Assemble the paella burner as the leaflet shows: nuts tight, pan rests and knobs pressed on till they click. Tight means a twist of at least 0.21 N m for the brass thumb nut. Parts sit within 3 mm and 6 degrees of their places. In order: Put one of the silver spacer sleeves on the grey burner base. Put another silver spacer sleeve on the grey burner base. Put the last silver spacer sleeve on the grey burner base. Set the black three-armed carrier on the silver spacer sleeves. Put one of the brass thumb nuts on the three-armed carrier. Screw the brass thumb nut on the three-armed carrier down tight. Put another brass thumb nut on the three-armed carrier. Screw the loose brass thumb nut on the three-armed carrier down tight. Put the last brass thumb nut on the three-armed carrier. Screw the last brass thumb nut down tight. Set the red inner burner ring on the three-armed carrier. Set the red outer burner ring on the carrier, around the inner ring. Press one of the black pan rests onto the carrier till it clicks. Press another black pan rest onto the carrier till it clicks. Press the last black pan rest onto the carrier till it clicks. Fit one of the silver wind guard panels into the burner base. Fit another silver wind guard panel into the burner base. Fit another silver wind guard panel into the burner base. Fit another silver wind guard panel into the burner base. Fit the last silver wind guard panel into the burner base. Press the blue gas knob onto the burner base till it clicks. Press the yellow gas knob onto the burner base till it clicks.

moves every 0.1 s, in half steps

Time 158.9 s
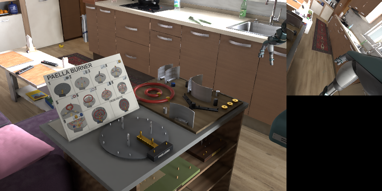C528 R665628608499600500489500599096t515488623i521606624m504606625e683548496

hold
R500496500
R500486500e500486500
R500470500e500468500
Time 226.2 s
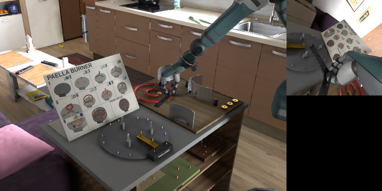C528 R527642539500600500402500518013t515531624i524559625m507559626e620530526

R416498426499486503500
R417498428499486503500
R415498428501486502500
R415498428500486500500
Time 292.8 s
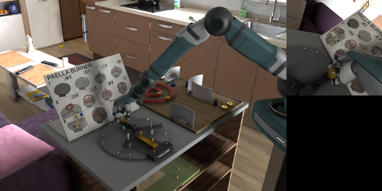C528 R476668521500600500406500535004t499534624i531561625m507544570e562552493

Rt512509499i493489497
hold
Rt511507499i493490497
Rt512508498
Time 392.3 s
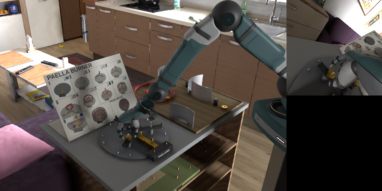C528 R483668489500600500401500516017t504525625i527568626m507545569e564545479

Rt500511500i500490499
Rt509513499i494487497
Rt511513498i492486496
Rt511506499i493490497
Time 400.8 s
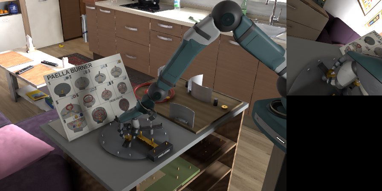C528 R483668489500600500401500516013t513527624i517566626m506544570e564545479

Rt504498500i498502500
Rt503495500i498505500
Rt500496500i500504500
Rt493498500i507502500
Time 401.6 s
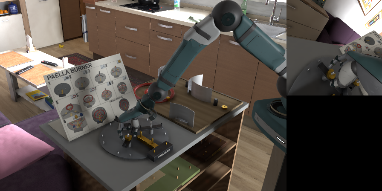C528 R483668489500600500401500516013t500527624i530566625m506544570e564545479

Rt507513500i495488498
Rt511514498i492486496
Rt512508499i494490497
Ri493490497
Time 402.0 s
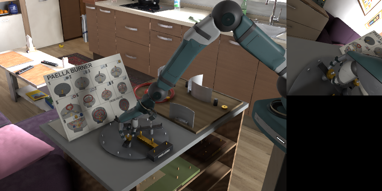C528 R483668489500600500401500516003t500534624i530559625m506544570e564545479

Rt513508498i493491496
Rt513509498i492490496
Rt514510497i493490495
Rt515511496i493489495
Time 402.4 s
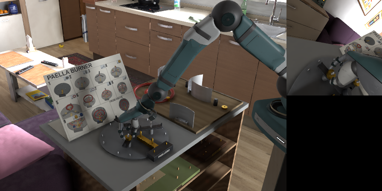C528 R483668489500600500401500516009t504530624i525563626m506544570e564545479

Rt514513496i493488496
Rt514514496i494487496
hold
Rt508499500i497502500
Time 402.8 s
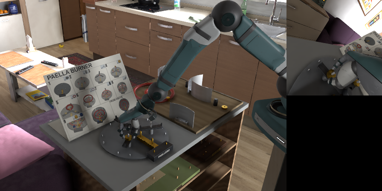C528 R483668488500600500401500516013t510527624i516566626m506544570e564545479

Rt507496500i498504500
Rt506496500i499505500
Rt497497500i504503500
Rt488500500i511499500
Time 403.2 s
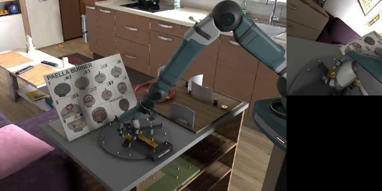C528 R483668489500600500401500516019t516523624i516571626m506544570e564545479

Rt483505500i516494500
Rt484508500i514492500
Rt493510500i506491499
Rt504513499i497489498
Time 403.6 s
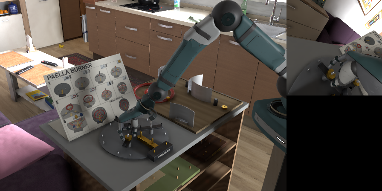C528 R483668489500600500401500516009t497529625i533563626m506544570e564545479

Rt511515498i492486496
Rt513509499i493489497
Ri494490497
Rt512507499i494490496
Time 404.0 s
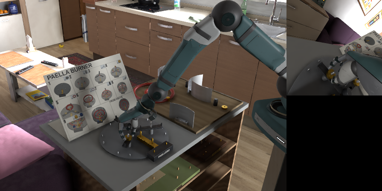C528 R483668489500600500401500516003t501535624i530560626m506544570e564545479

Rt513507498i493490496
Rt515508497i492490495
Rt516509497i491490495
Rt517509497
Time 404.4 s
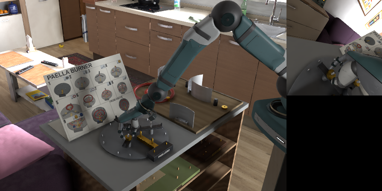C528 R483668488500600500401500516007t501532623i524563625m506544570e564545479

Rt519510497i494489496
Rt517513497
Rt512498501i495502500
Rt511496501i496504500
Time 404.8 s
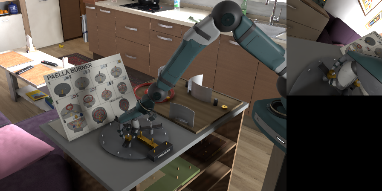C528 R483668488500600500401500516014t508527624i517566625m506544570e564545479

Rt509495500i497505500
R501500504t500497500i501503500
Rt491499500i508501500
Rt484504500i515496500
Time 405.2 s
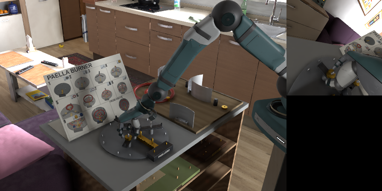C528 R483668489500600500401500516020t514523624i517570626m506544570e564545479

R500500500t483508500i516493500
Rt490509500i510492500
Rt500511500i501490499
Rt509513499i494487497
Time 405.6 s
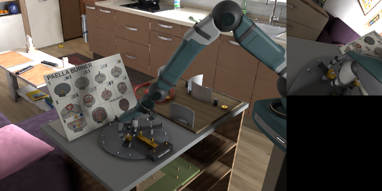C528 R483668489500600500401500516006t499532624i532561626m506544570e564545479

Rt511514498i492486496
Rt512508499i493490497
hold
Rt513508498i493490496
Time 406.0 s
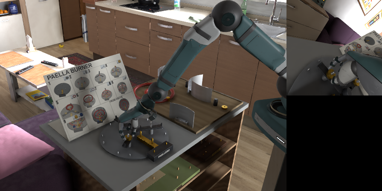C528 R483668489500600500401500516004t501533624i529560626m506544570e564545479

Rt514508498i492490496
Rt516509497i492491495
Rt517510497i492490495
Rt518511497i493489496
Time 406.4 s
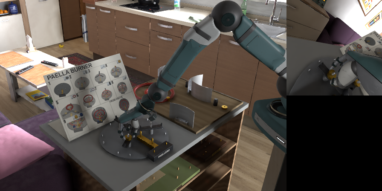C528 R483668488500600500401500516010t504529624i522563625m506544570e564545479

Rt516514496i495488496
R502500506
Rt510511498i499490497
R503498501t509502499i499499499
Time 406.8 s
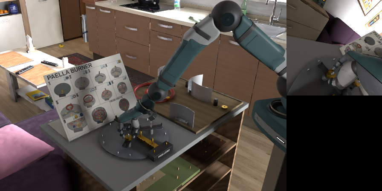C528 R483668489500600500401500516012t509528624i516565625m506544570e564545479

Rt509495500i498505500
Rt508495500i498505500
Ri499503500
R499500503t499498500i500502500
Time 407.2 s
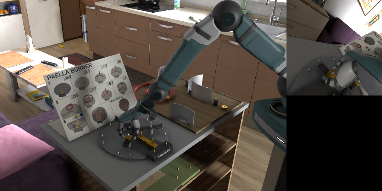C528 R483668488500600500401500516019t517523624i514570625m506544570e564545479

Ri501501500
Rt501500500i500499500
Rt500500501i500499500m500500502
Rt499500501i501500500m500499504
Ri500501500
Rt499495500i500505500m500500502
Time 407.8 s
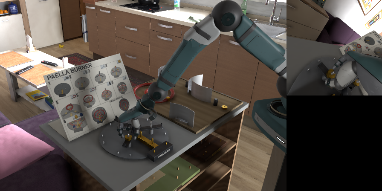C528 R483668489500600500401500516020t516522625i515571626m506543573e564545479

Rm500500501
hold
hold
R500490500
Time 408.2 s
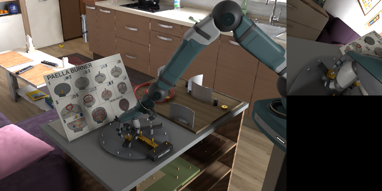C528 R483668489500600500401500516027t515517624i515576626m506543574e564545479

R500466500
R501438502
R504416502
R516408509499502498500
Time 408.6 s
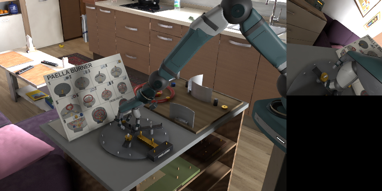C528 R483654489500600500401499516028t515517624i515576626m506543574e570538478

R540416526499506498500
R565438543499512498500
R583466555500514500500
R594490560500516500500
